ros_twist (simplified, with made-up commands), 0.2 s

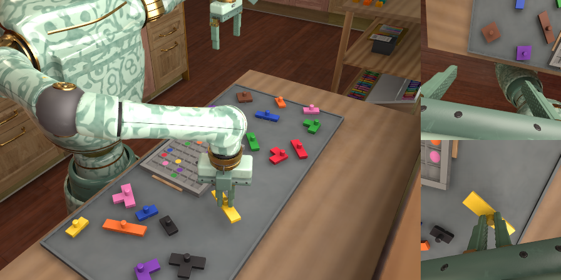R 618 -110 871, 0 0 -100, 88 48 0, 13. L 321 351 1022, 0 0 -100, 0 -100 0, 110. Base. Camera 929 -578 1491, -47 63 -62, 82 57 -3

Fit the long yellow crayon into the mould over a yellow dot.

right_twist: {linear: {x: -0.114, y: 0.181, z: 0.056}, angular: {x: 0.00, y: -0.01, z: -1.06}}
right_gripper: {position: 0.010}
left_twist: {linear: {x: 0.000, y: 0.000, z: 0.000}, angular: {x: 0.00, y: 0.00, z: 0.00}}
left_gripper: {position: 0.110}
cmd_vel: {linear: {x: 0.000, y: 0.000}, angular: {z: 0.00}}
